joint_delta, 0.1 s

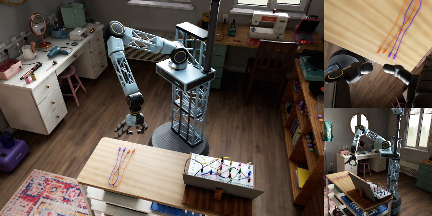R joints 21 61 59 117 102 -52 -68, 603 232 188, 7 -2 -100, 89 -45 7, 24, tips 0 -25 157, 30 123 159, 0 23 160, -30 125 157. Torso joints 618. Base. Camera 1189 1318 1410, -46 -62 -63, -80 60 0

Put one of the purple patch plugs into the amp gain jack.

R527529476474473512393501t500500500i500502498m500500500r500500500
